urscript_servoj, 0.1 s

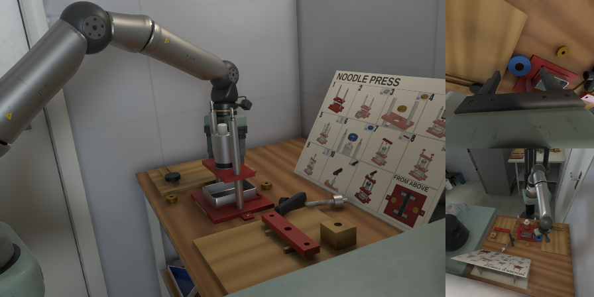R joints 6 45 3 74 -7 70 -11, 634 -58 68, -15 -6 -99, 18 -98 3, 85. Torso joints 376. Base. Camera 10 -795 395, 61 73 -29, 74 -66 -10
servoj([0.1082, 0.7849, 0.0609, 1.2907, -0.1172, 1.2138, -0.1890])
rq_move(59)
set_torso([0.376])
set_base([0.000, 0.000, 0.0000])

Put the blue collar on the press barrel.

servoj([0.1090, 0.7956, 0.0600, 1.3043, -0.1181, 1.1898, -0.1881])
set_base([0.000, 0.000, 0.0001])
